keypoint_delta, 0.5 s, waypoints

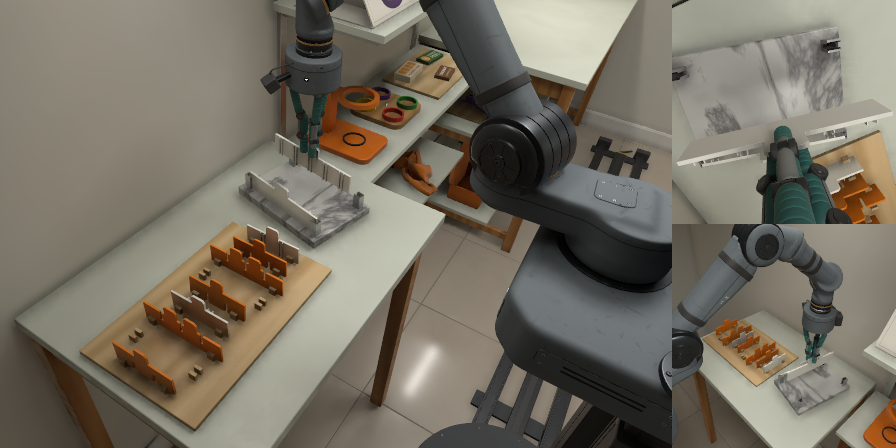R -12 576 876, 0 100 0, 98 0 -21, 10. Camera 1535, 4 66 75, 100 -7 0

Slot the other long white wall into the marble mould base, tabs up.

R530525558511499502491499505
